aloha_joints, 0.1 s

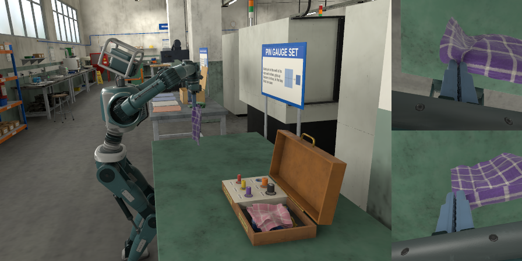R joints 125 27 -102 93 -59 93 62, 434 -90 319, 0 0 -100, -4 100 0, 2. L joints 117 30 -91 94 -66 101 -114, 435 108 323, 0 1 -100, 1 -100 -1, 2. Torso joints 367. Base. Camera 185 -1831 634, 14 96 -26, 99 -15 -5
[2.042, 0.523, -1.589, 1.638, -1.149, 1.762, -1.985, 0.02, 2.176, 0.466, -1.779, 1.626, -1.036, 1.625, 1.078, 0.02, 0.367, 0.000, 0.000, 0.000]

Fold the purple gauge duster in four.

[2.088, 0.497, -1.577, 1.573, -1.111, 1.817, -2.013, 0.01, 2.221, 0.455, -1.759, 1.583, -1.001, 1.684, 1.095, 0.01, 0.367, 0.000, 0.000, 0.000]
